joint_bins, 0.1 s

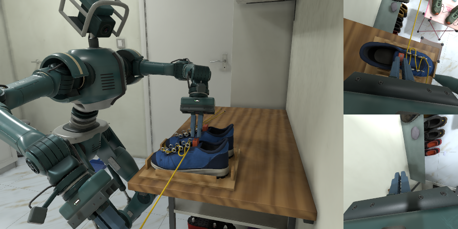R joints 64 81 -74 71 -72 37 62, 542 -596 90, 70 6 -71, -71 -8 -70, 4. L joints 87 -2 -85 61 -85 66 -21, 533 -153 140, 8 -47 -88, -99 -16 -1, 8. Torso joints 303. Base. Camera 795 -931 435, -39 88 -27, 92 40 -3

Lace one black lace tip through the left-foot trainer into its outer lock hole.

127 128 128 126 128 126 129 0 128 128 128 128 128 128 128 21 128 128 128 128
